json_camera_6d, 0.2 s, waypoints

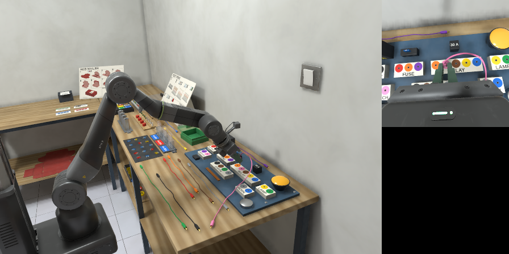R 205 140 1205, 57 64 52, 40 33 -85, 10. Base. Camera 1483, -6 -92 -38
{"arm": {"position": [0.205, 0.140, 1.205], "rotation": [0.712, -0.699, 0.069, 0.405, 0.328, -0.853], "gripper": 0.010}, "base": [0.000, 0.000, 0.000]}

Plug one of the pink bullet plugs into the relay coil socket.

{"arm": {"position": [0.212, 0.150, 1.212], "rotation": [0.711, -0.699, 0.068, 0.404, 0.329, -0.853], "gripper": 0.000}, "base": [0.000, 0.000, 0.000]}
